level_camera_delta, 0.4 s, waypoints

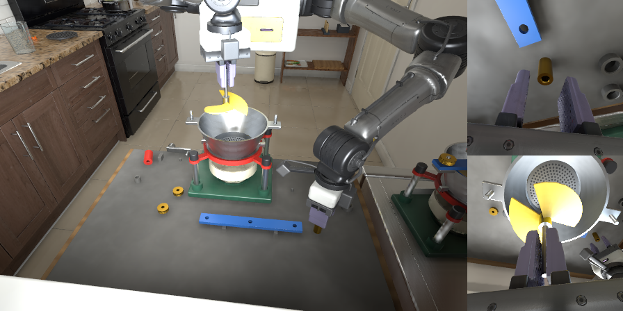R -18 243 597, 0 100 0, 96 0 29, 7. L 195 478 412, 0 100 0, 60 0 80, 34. Base. Camera 549, 0 61 79, 100 0 0

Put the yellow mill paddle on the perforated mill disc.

R516576501500474499493 L500500500500500500500 B500500500
